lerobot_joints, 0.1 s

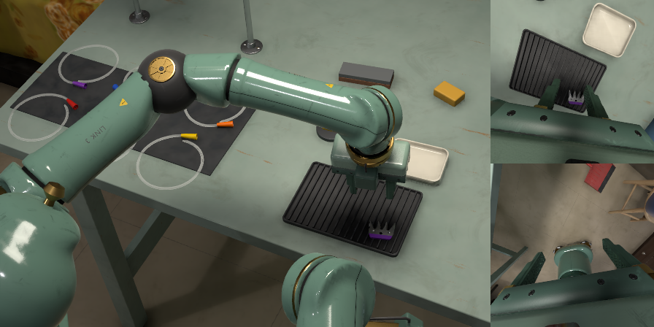R joints 141 28 -93 99 -104 118 -147, 535 -97 171, 0 0 -100, 0 -100 0, 110. L joints 134 27 -116 67 132 -100 126, 717 260 68, 11 17 -98, 87 -50 1, 47. Torso joints 86. Camera 418 -507 1062, 9 66 -74, 97 -24 -10
{"right_j1.pos": 141.0, "right_j2.pos": 27.7, "right_j3.pos": -93.1, "right_j4.pos": 99.4, "right_j5.pos": -104.2, "right_j6.pos": 117.6, "right_j7.pos": -147.3, "right_grip.pos": 100, "left_j1.pos": 134.0, "left_j2.pos": 27.4, "left_j3.pos": -115.8, "left_j4.pos": 66.9, "left_j5.pos": 131.7, "left_j6.pos": -100.1, "left_j7.pos": 126.4, "left_grip.pos": 42, "t1.pos": 85.9}

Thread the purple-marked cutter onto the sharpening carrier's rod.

{"right_j1.pos": 140.8, "right_j2.pos": 27.7, "right_j3.pos": -93.2, "right_j4.pos": 99.4, "right_j5.pos": -104.3, "right_j6.pos": 117.4, "right_j7.pos": -147.2, "right_grip.pos": 100, "left_j1.pos": 132.5, "left_j2.pos": 22.0, "left_j3.pos": -116.6, "left_j4.pos": 64.4, "left_j5.pos": 133.2, "left_j6.pos": -99.2, "left_j7.pos": 131.1, "left_grip.pos": 42, "t1.pos": 86.7}
